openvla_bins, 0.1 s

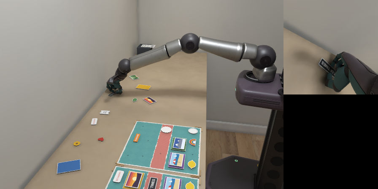R -155 -8 1505, 15 78 61, -82 -25 52, 11, tips 17 28 106, 18 65 108, 6 43 70, -10 40 62, -21 39 57. Base. Camera 1439, -2 -90 -45

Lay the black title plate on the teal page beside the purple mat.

128 125 127 128 128 128 0 127 129 128 128 127 128 128 128 127 128 128 127 128 128 128 128 128 128
